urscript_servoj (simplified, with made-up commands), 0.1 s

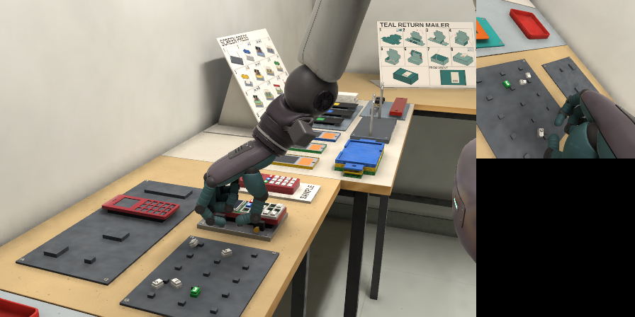R joints 0 34 -4 128 -50 -25 26, 459 47 44, 0 2 -100, 91 41 0, 5, tips 18 33 106, 18 62 108, 6 44 73, -10 40 63, -22 40 56. Torso joints 684. Base. Camera 195 695 385, 35 -88 -31, -93 -37 1
servoj([0.0036, 0.6011, -0.0619, 2.2394, -0.8645, -0.4353, 0.4576])
rq_move(242)
set_thumb([0.018, 0.033, 0.106])
set_index([0.018, 0.062, 0.108])
set_middle([0.006, 0.044, 0.073])
set_ring([-0.010, 0.040, 0.063])
set_little([-0.022, 0.040, 0.056])
set_torso([0.684])
set_base([0.000, 0.000, 0.0000])

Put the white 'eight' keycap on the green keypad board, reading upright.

servoj([0.0306, 0.6685, 0.1283, 2.0642, -1.3554, -0.3600, 0.6873])
rq_move(241)
set_middle([0.006, 0.044, 0.074])
set_ring([-0.010, 0.040, 0.065])
set_little([-0.021, 0.040, 0.058])
